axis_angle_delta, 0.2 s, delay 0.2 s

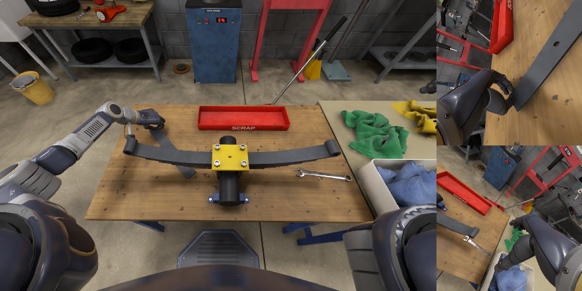R 334 -440 428, 0 0 -100, 100 0 0, 96, tips 15 -12 123, 21 106 124, 4 106 125, -13 107 122, -28 104 102. L 622 306 25, 30 13 -95, -45 89 -2, 8, tips 17 -41 119, 22 -64 124, 6 -63 122, -10 -41 57, -21 -41 52. Base. Head 0 56. Camera 103 0 644, 56 0 -83, 0 -100 0

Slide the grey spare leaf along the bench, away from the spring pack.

right position: 0.1 0.0 0.0
left position: -0.2 0.2 0.0; rotation: -0.05 -0.04 1.00 0.8; gripper: 0.6; thumb: 0.0 0.0 0.0; index: 0.0 0.3 -0.1; middle: -0.1 -0.1 0.0; ring: 0.0 -0.2 -0.1; little: 0.0 -0.1 -0.1
base: 0.0 0.0 0.0
